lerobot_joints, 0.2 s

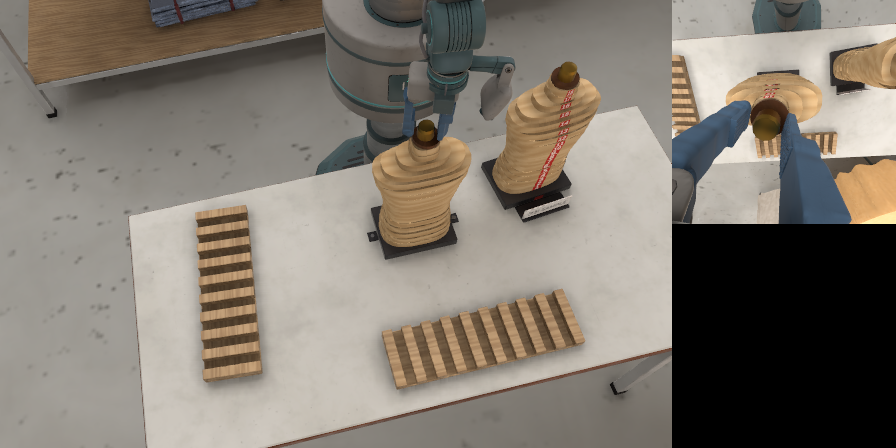R joints 11 12 126 0 42 13, 427 -78 374, -1 0 -100, 41 91 0, 42. Torso joints 262. Base. Camera 1042 -409 1283, -47 10 -88, 29 96 -5
{"j1.pos": 11.1, "j2.pos": 12.2, "j3.pos": 126.1, "j4.pos": -0.1, "j5.pos": 42.0, "j6.pos": 13.0, "grip.pos": 46, "t1.pos": 261.7, "forward.pos": 0.0, "left.pos": 0.0, "turn_left.pos": 0.0}

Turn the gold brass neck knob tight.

{"j1.pos": 11.1, "j2.pos": 11.2, "j3.pos": 127.6, "j4.pos": -0.1, "j5.pos": 41.5, "j6.pos": -15.4, "grip.pos": 46, "t1.pos": 261.7, "forward.pos": 0.0, "left.pos": -0.1, "turn_left.pos": 0.0}
